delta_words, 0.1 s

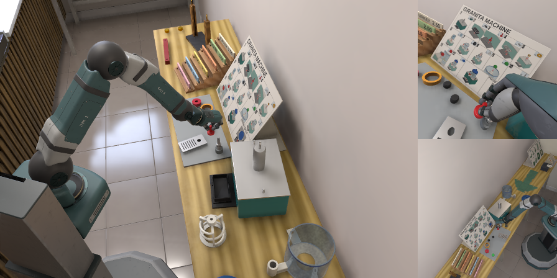R -53 1034 1009, -9 96 26, 95 0 32, 4, tips 15 37 125, 24 55 126, 6 57 125. Base. Camera 1954, -4 74 67, 100 6 0

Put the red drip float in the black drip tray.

R left 18 up 11 near 56 cw 4 close 4t501507498i500496499m500497499 B500500500
